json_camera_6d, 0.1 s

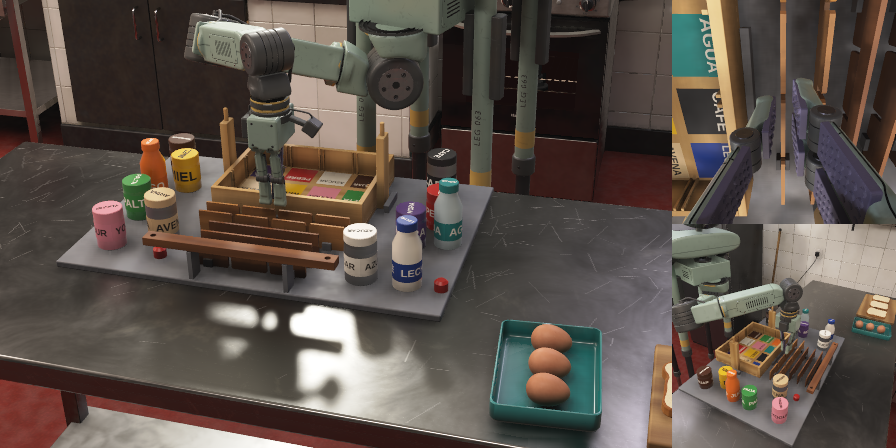R -102 -53 1751, 3 88 47, -30 45 -84, 12. Base. Camera 1738, -3 -88 -47
{"arm": {"position": [-0.102, -0.053, 1.751], "rotation": [0.953, 0.118, -0.278, -0.301, 0.452, -0.839], "gripper": 0.012}, "base": [0.000, 0.000, 0.000]}

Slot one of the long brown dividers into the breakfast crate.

{"arm": {"position": [-0.101, -0.036, 1.760], "rotation": [0.953, 0.118, -0.279, -0.302, 0.452, -0.840], "gripper": 0.012}, "base": [0.000, 0.000, 0.000]}
